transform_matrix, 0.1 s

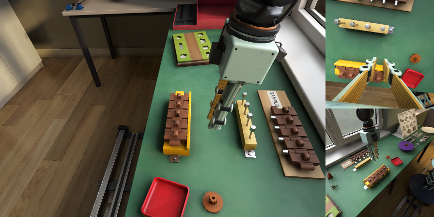R 754 100 117, -13 10 -99, -62 -78 1, 24. Base. Camera 467 -161 527, 32 64 -70, 85 -52 -8
matrix: 0.772 -0.621 -0.134 0.754 -0.614 -0.783 0.098 0.100 -0.166 0.007 -0.986 0.117; gripper: 0.024
base: 0.000 0.000 0.000

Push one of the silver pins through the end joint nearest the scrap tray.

matrix: 0.761 -0.621 -0.188 0.805 -0.605 -0.784 0.141 0.065 -0.235 0.006 -0.972 0.117
